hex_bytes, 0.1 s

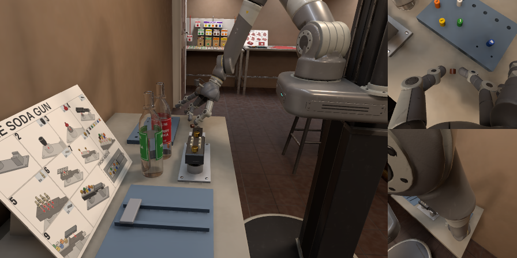R 10 406 1093, -49 82 -30, -52 0 85, 29, tips 0 -27 176, 30 124 157, 0 25 178, -30 123 159. Base. Camera 451, 1 39 92, 100 -2 0

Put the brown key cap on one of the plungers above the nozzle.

7EE80081A800800800CF4800800800800800800800800800800800800800800800
